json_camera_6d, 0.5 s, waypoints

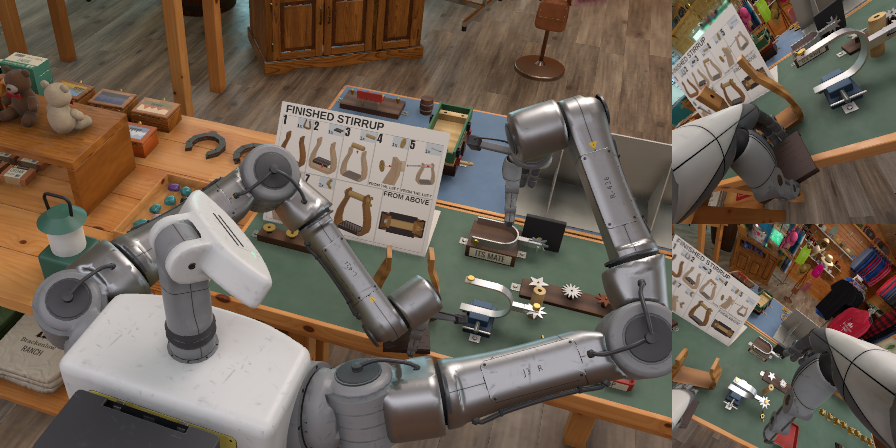R 310 -46 1311, -3 78 63, 34 -58 74, 104, tips 9 -10 133, 25 112 135, 7 113 135, -11 113 131. L 158 229 1528, -3 77 63, -4 63 -77, 63, tips 12 -10 134, 25 -89 135, 7 -90 136, -11 -90 131. Base. Camera 1183, 3 -78 -63
{"right": {"position": [0.310, -0.046, 1.311], "rotation": [-0.940, -0.235, 0.247, 0.340, -0.584, 0.737], "gripper": 0.104, "thumb": [0.009, -0.010, 0.133], "index": [0.025, 0.112, 0.135], "middle": [0.007, 0.113, 0.135], "ring": [-0.011, 0.113, 0.131]}, "left": {"position": [0.158, 0.229, 1.528], "rotation": [0.999, 0.049, -0.016, -0.044, 0.630, -0.775], "gripper": 0.063, "thumb": [0.012, -0.010, 0.134], "index": [0.025, -0.089, 0.135], "middle": [0.007, -0.090, 0.136], "ring": [-0.011, -0.090, 0.131]}, "base": [0.000, 0.000, 0.000]}

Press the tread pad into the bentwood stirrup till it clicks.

{"right": {"position": [0.311, -0.046, 1.311], "rotation": [-0.940, -0.236, 0.247, 0.340, -0.584, 0.737], "gripper": 0.104, "thumb": [0.009, -0.010, 0.133], "index": [0.025, 0.112, 0.135], "middle": [0.007, 0.113, 0.135], "ring": [-0.011, 0.113, 0.131]}, "left": {"position": [0.159, 0.208, 1.566], "rotation": [0.999, 0.034, -0.028, -0.044, 0.637, -0.769], "gripper": 0.048, "thumb": [0.013, -0.041, 0.129], "index": [0.024, -0.072, 0.133], "middle": [0.007, -0.080, 0.134], "ring": [-0.011, -0.086, 0.131]}, "base": [0.000, 0.000, 0.000]}
